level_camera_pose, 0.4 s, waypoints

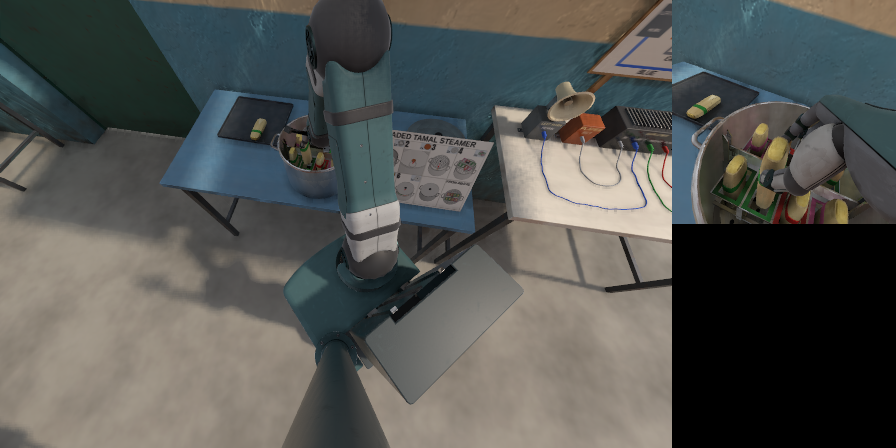R -119 634 627, -44 88 15, 22 -5 97, 24, tips 15 20 124, 15 73 126, 6 45 65. Base. Head -36 66. Camera 890, 0 91 41, 100 0 0
R470659407456588515522495597024t500500500i500500500m500500500 B500500500 E500500

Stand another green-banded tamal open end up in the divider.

R469663407456588515522495597009t499507499i501493499
